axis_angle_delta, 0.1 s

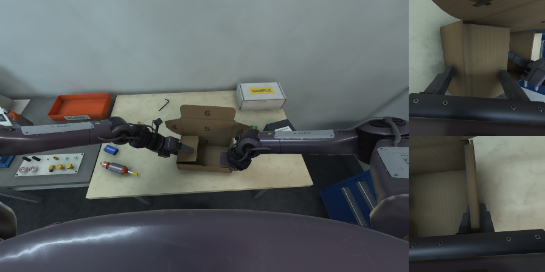R 428 -119 801, 37 -3 -93, -7 -100 0, 9. L 441 92 858, 9 -65 -76, -17 -76 63, 82. Base. Head 0 58. Camera 121 2 1502, 53 0 -85, 0 -100 0

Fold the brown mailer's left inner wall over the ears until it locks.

right position: 0.0 -0.2 -0.9; rotation: -0.26 -0.95 0.18 1.0; gripper: 0.6
left position: 0.1 0.0 -1.6; rotation: 0.89 -0.44 0.15 6.7; gripper: 6.6
base: 0.0 0.0 0.0
head: -0.1 0.0
